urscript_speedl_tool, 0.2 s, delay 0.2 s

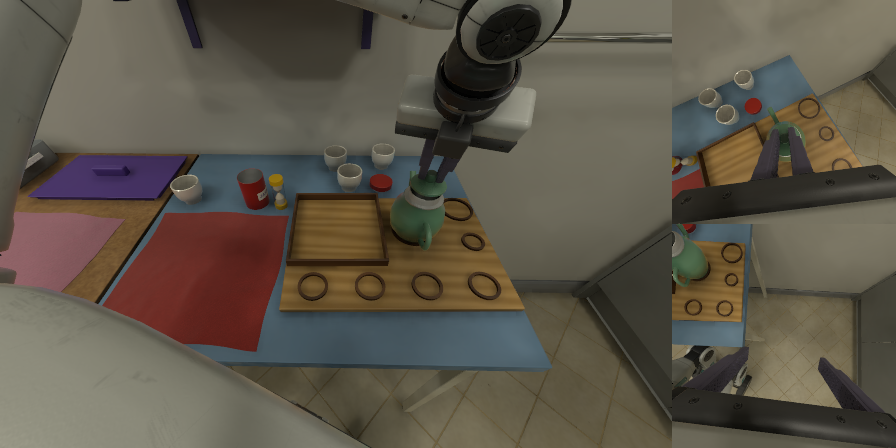R 441 228 80, 3 97 24, 99 0 -12, 128. L 159 250 345, 16 88 45, 94 0 -34, 17. Base. Camera 1187, 0 74 68, 100 0 0

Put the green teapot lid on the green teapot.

speedl(in_tool([0.000, 0.000, 0.000, 0.00, 0.00, 0.00]), a=5) # right
rq_move(0) # right
speedl(in_tool([-0.009, 0.001, 0.016, 0.00, 0.00, 0.00]), a=5) # left
rq_move(236) # left
set_base([0.000, 0.000, 0.00])
